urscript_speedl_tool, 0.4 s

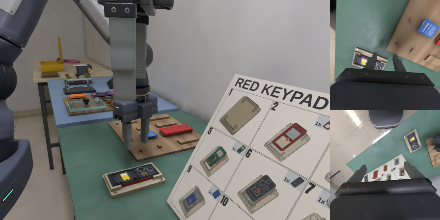R -37 49 274, 0 100 0, 0 0 100, 110. L -68 271 552, 0 100 -1, 69 0 73, 46. Base. Camera 336, 1 31 95, 100 -3 0

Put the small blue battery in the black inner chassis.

speedl(in_tool([0.000, 0.000, 0.000, 0.00, 0.00, 0.00]), a=5) # right
rq_move(0) # right
speedl(in_tool([0.085, 0.107, 0.000, 0.00, 0.01, 1.79]), a=5) # left
rq_move(149) # left
set_base([0.000, 0.000, 0.000])
